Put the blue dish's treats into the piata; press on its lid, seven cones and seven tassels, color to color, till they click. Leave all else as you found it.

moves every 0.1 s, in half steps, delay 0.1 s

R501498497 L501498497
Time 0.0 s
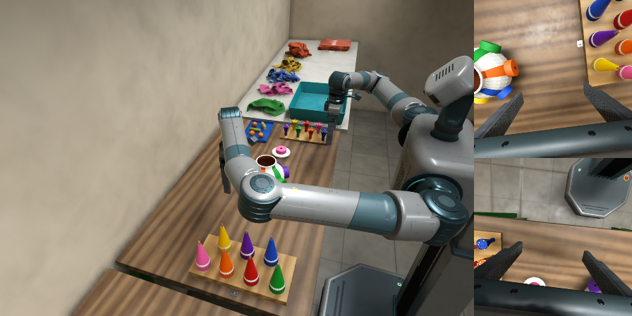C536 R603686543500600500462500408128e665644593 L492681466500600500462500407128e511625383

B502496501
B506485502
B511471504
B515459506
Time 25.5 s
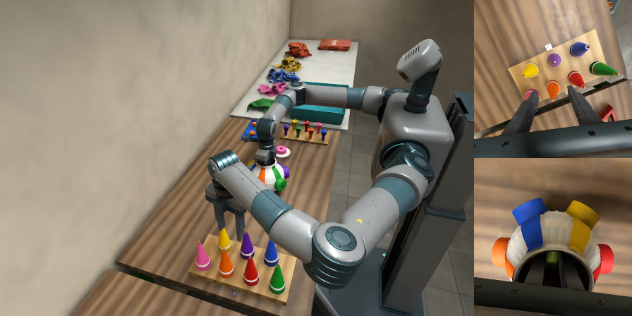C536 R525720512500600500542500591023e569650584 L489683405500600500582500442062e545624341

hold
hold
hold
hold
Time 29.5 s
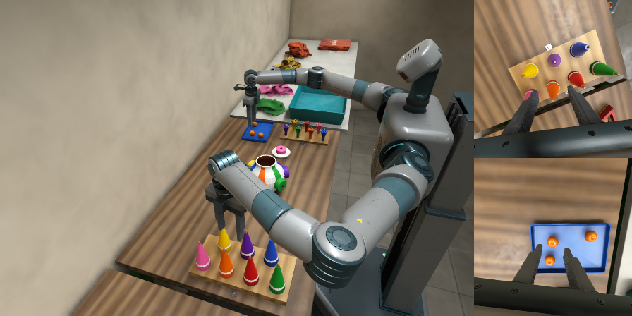C536 R514709626500600500546500589045e599643617 L489683405500600500582500442062e545624341

hold
R502518499
R502540499
R502568499
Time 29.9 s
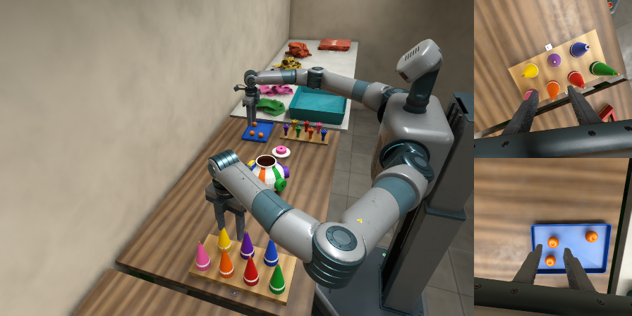C536 R514710625500600500546500589045e599643617 L489683405500600500582500442062e545624341

R502584499
R502584499
R503574501498500501497
R503552501
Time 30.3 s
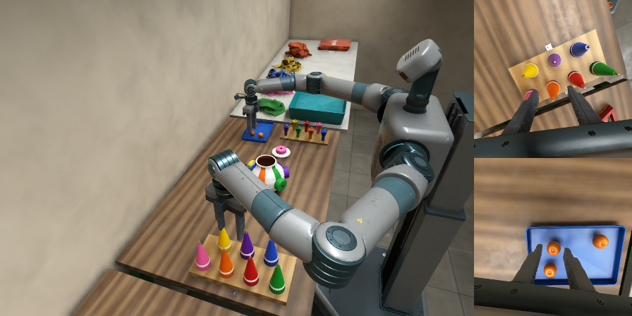C536 R513725625500600500546500589044e598651616 L489683405500600500582500442062e545624341

R503534501
R502516499501500502497
hold
R504500500500500500497
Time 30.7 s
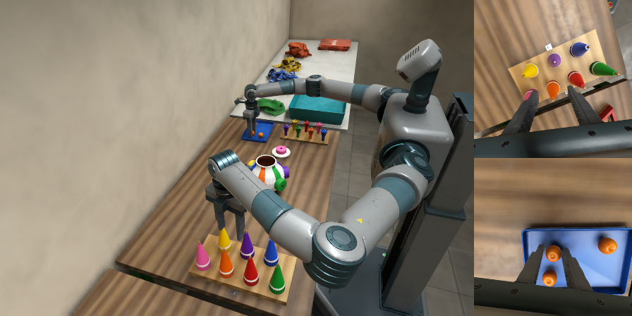C536 R513730625500600500546500589039e598653616 L489683405500600500582500442062e545624341

hold
R502498499500500500497
R502498499
R502498499500500500497
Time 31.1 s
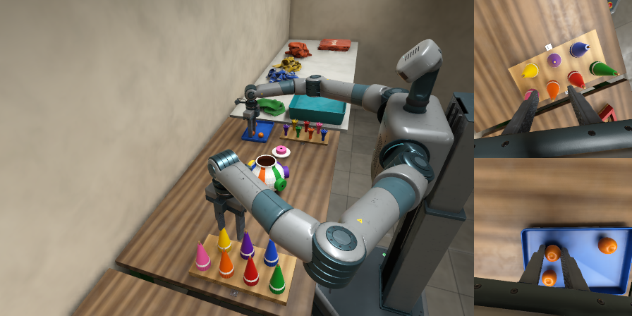C536 R514730625500600500546500589033e598653616 L489683405500600500582500442062e545624341

hold
hold
R502496499
R502486499
R501470497
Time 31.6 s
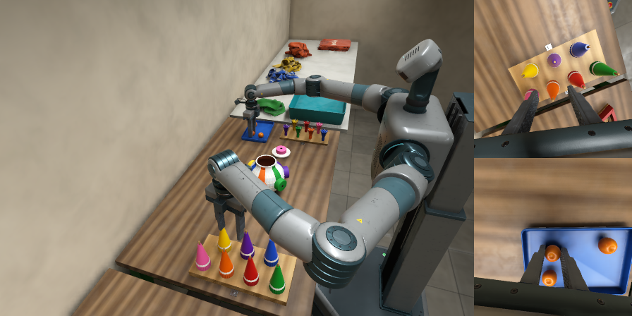C536 R514730625500600500546500589032e598653616 L489683405500600500582500442062e545624341

R503436490
R505404474e505448507
R510392441e505444509
R512400406
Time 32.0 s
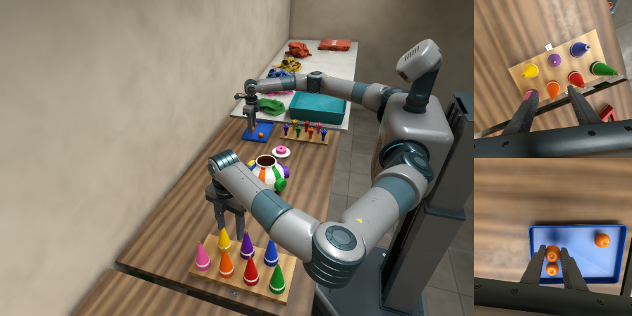C536 R514717622500600500547500589032e600646618 L489683405500600500582500442062e545624341

R515422375
R517440357
R518452348
R519456344
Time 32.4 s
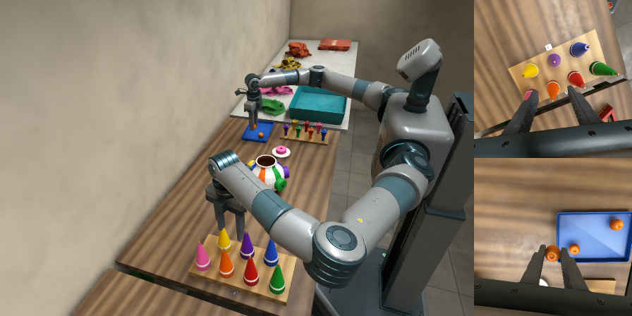C536 R516706603500600500546500589032e600642618 L489683405500600500582500442062e545624341

R518458342
R518458342
R517458344
R519458344
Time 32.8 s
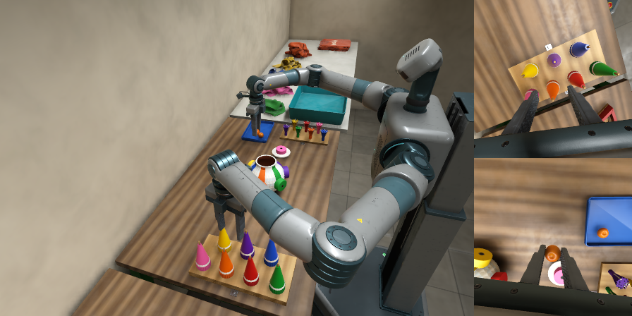C536 R518699574500600500546500589032e594639613 L489683405500600500582500442062e545624341

R519458344
R517458344
R518462348e435472435
R518466353
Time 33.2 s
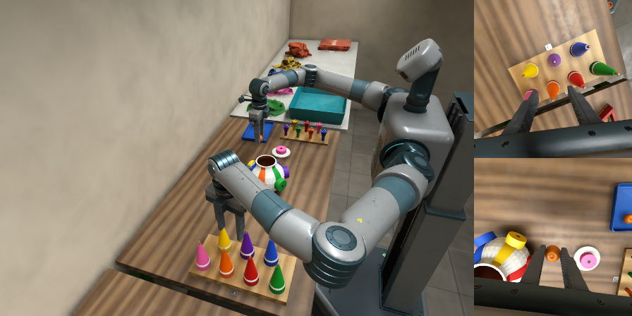C536 R520693551500600500547500589032e586636607 L489683405500600500582500442062e545624341

R519474361
R517480368
R516490377
R514496388
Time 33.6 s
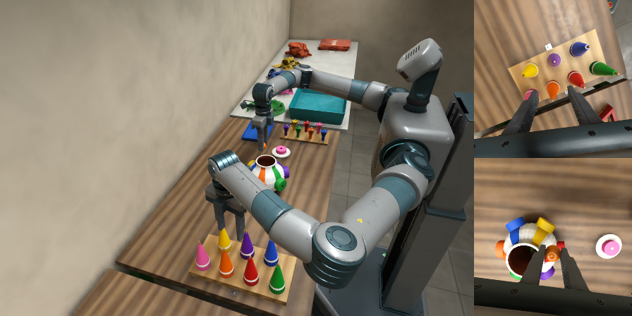C536 R523689528500600500547500589032e576632596 L489683405500600500582500442062e545624341

R511500410
R509500433
R507500461
R506500481
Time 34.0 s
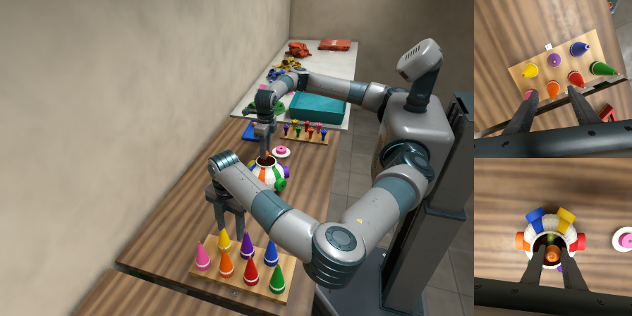C536 R524689513500600500547500589032e569631584 L489683405500600500582500442062e545624341

hold
hold
hold
R503506501
R503516501
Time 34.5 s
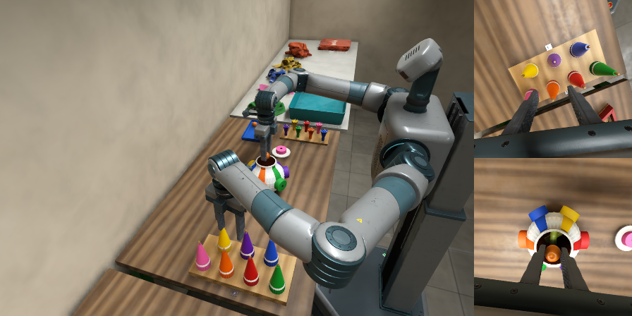C536 R524689512500600500546500589032e568631584 L489683405500600500582500442062e545624341

R503540503
R503562503
R503580503
R503586501
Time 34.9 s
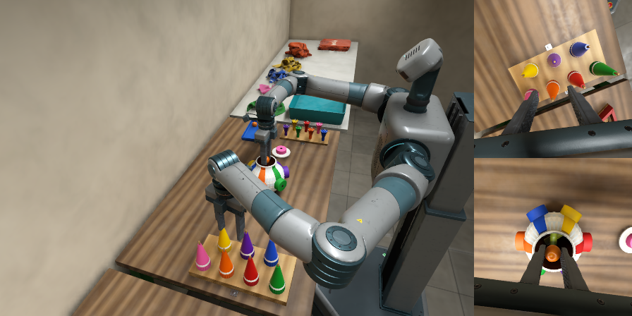C536 R525698512500600500546500589032e568637585 L489683405500600500582500442062e545624341

R503588501
R503582501
R503570501
R503552501
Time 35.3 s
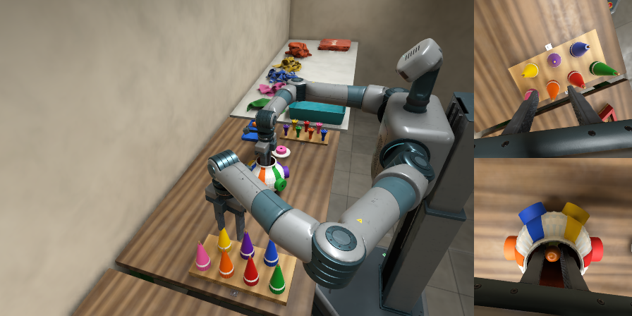C536 R525712512500600500546500589032e569645585 L489683405500600500582500442062e545624341

R503532501
R503516501501500502507
hold
hold
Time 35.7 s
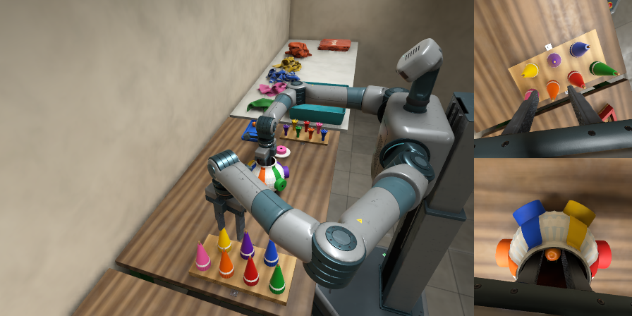C536 R525716512500600500546500589039e569648585 L489683405500600500582500442062e545624341

R502498499500500500500
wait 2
R503476501
R503452501
R503416501
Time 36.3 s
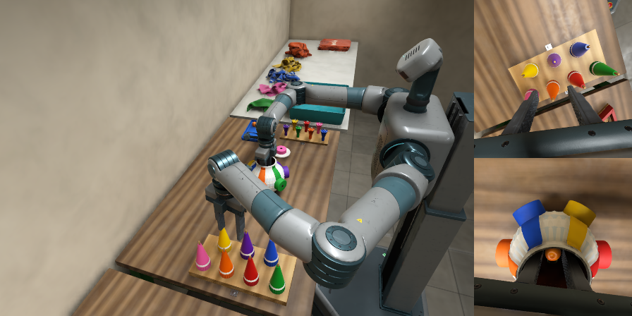C536 R525716512500600500546500589039e569648585 L489683405500600500582500442062e545624341

R503392501
R503374503
R504370511
R504382539
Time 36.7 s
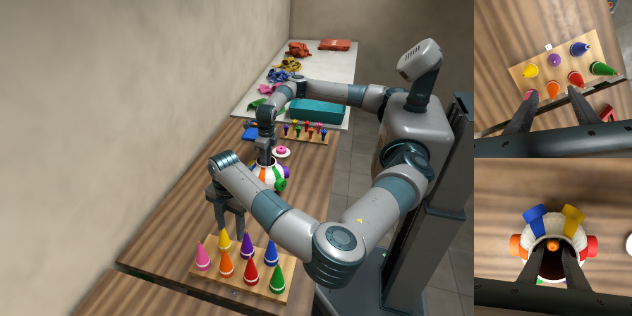C536 R524698512500600500546500589039e569635585 L489683405500600500582500442062e545624341

R503404571500500500506
R504446609
R507486638
R507518655
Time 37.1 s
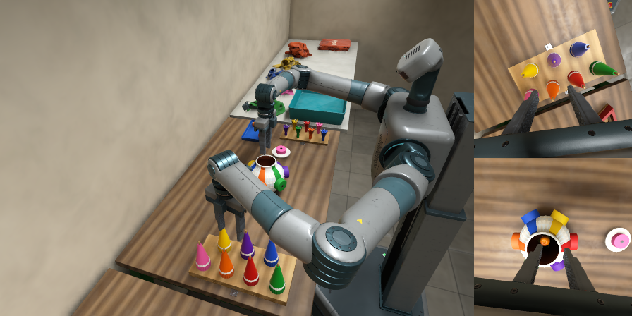C536 R525684524500600500546500589045e576630594 L489683405500600500582500442062e545624341

R505532662
R506538664
R506540664
R506540664e579522569
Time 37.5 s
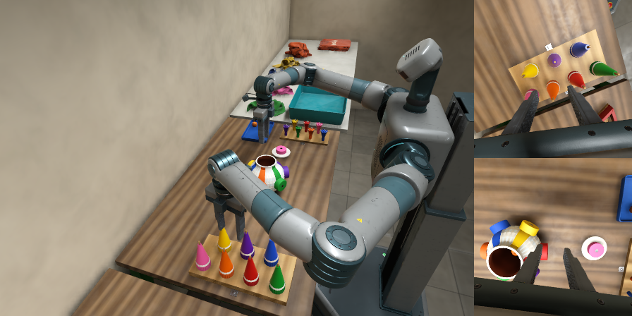C536 R525688547500600499546501589045e586633606 L489683405500600500582500442062e545624341

R506540664
R506540666
R506542666
R506540666
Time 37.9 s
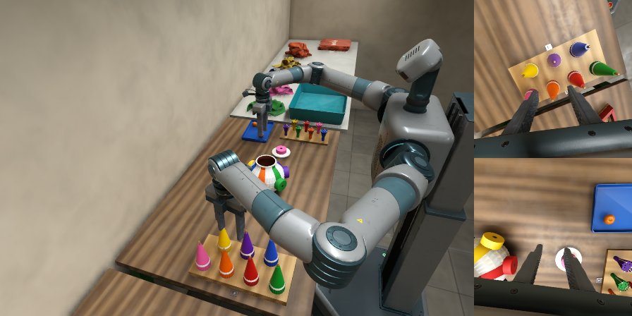C536 R525695574500600499546501589045e599637617 L489683405500600500582500442062e545624341

R506540664
R505542658
R506544649
R506544619
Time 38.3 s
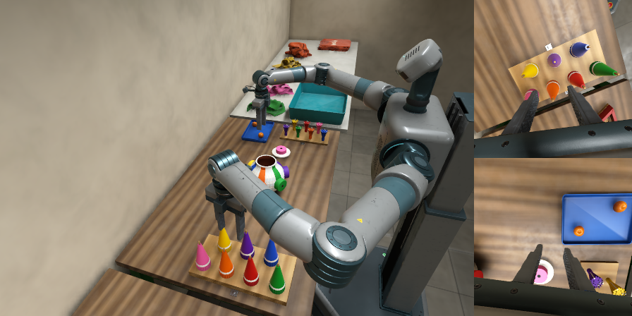C536 R526703604500600499546501589045e609642624 L489683405500600500582500442062e545624341

R505540588
R503526548
hold
hold
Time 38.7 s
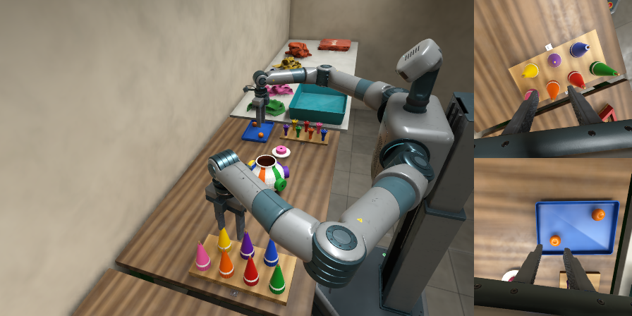C536 R526709619500600499546501589045e611644625 L489683405500600500582500442062e545624341

hold
hold
R503518501
R503540501
R503568501
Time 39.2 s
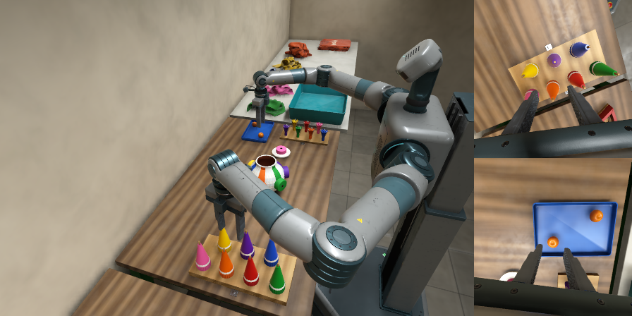C536 R526710619500600500546500589045e612644625 L489683405500600500582500442062e545624341

R502582499
R502584499e491534493
R502574499500500500497
R502552499
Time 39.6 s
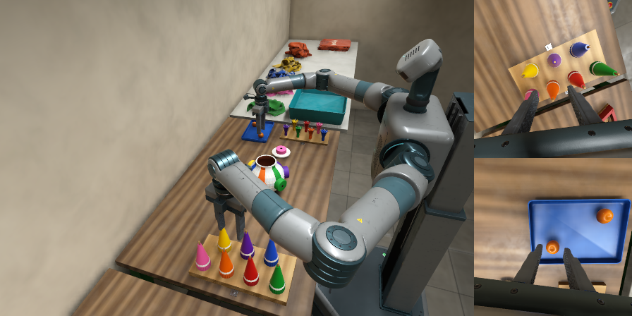C536 R526722619500600500546500589045e611650624 L489683405500600500582500442062e545624341

R502532499500500500497
R502516499
R502506499501500502497
hold
